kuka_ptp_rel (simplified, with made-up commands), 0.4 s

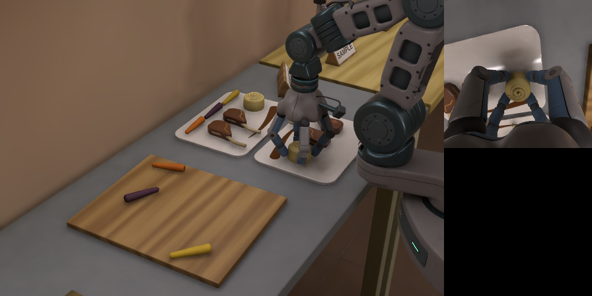R joints 22 17 -19 146 0 52 -37, 369 -186 35, 0 0 -100, 100 -3 0, 49, tips 0 -34 157, 34 0 157, 0 34 157, -34 0 157. Torso joints 551. Base. Camera 575 990 772, -2 -85 -53, -100 3 -1

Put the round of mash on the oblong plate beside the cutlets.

PTP_REL {A1 0.06, A2 0.00, A3 0.12, A4 0.13, A5 -0.01, A6 -0.24, A7 -0.05}
GRIP(53.5)
SET_thumb({thumb_x 0.0, thumb_y -5.5, thumb_z 0.4})
SET_index({index_x 7.9, index_y 0.0, index_z 1.5})
SET_middle({middle_x 0.0, middle_y 8.0, middle_z 1.5})
SET_ring({ring_x -7.0, ring_y 0.0, ring_z 1.6})
